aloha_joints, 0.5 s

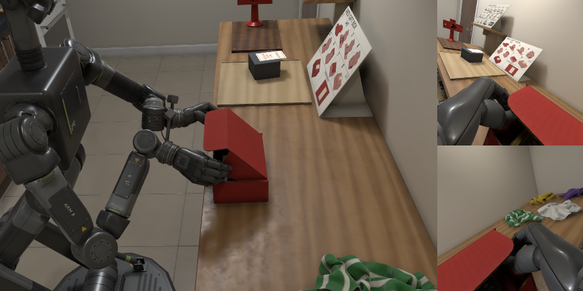R joints 22 14 -46 125 -43 -93 115, 486 -110 981, 83 24 -50, 39 -90 21, 1, tips 18 39 125, 21 59 126, 5 52 125, -12 52 121, -27 51 110. L joints 41 25 -66 124 -29 -106 134, 488 104 982, 83 -25 -49, -39 -90 -20, 0, tips 16 -40 124, 21 -56 126, 5 -51 124, -12 -53 121, -27 -51 110. Torso joints 300. Base. Camera 503 -1074 1746, -3 81 -58, 100 -1 -5
[0.717, 0.436, -1.146, 2.160, -0.511, -1.849, 2.337, 0.00, 0.016, -0.040, 0.124, 0.021, -0.056, 0.126, 0.005, -0.051, 0.124, -0.012, -0.053, 0.121, -0.027, -0.051, 0.110, 0.385, 0.246, -0.800, 2.174, -0.745, -1.615, 2.004, 0.01, 0.018, 0.039, 0.125, 0.021, 0.059, 0.126, 0.005, 0.052, 0.125, -0.012, 0.052, 0.121, -0.027, 0.051, 0.110, 0.300, 0.000, 0.000, 0.000]

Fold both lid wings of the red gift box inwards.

[0.720, 0.433, -1.148, 2.154, -0.500, -1.842, 2.328, 0.00, 0.013, -0.053, 0.119, 0.020, -0.042, 0.121, 0.005, -0.050, 0.124, -0.012, -0.052, 0.121, -0.027, -0.051, 0.110, 0.283, 0.464, -0.648, 2.369, -0.438, -1.482, 2.005, 0.31, 0.016, 0.023, 0.125, 0.021, 0.074, 0.125, 0.005, 0.070, 0.125, -0.012, 0.069, 0.121, -0.028, 0.070, 0.110, 0.300, 0.000, 0.000, 0.000]
